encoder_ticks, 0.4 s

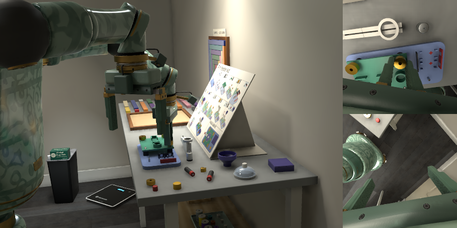R joints 112 43 -94 114 136 -110 43, 444 -172 217, 0 0 -100, 89 -46 0, 110. L joints 105 44 -117 100 112 -79 66, 499 237 57, 1 0 -100, -21 -98 0, 23. Torso joints 288. Base. Camera 532 -935 414, -2 97 -22, 100 0 -5
3323,2539,974,3344,3593,795,2539,110,3245,2543,721,3186,3325,1148,2796,23,288,0,0,2048

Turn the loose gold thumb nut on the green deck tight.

3323,2539,975,3344,3593,795,2538,110,3189,2560,798,3182,3312,1096,2224,0,288,0,0,2048
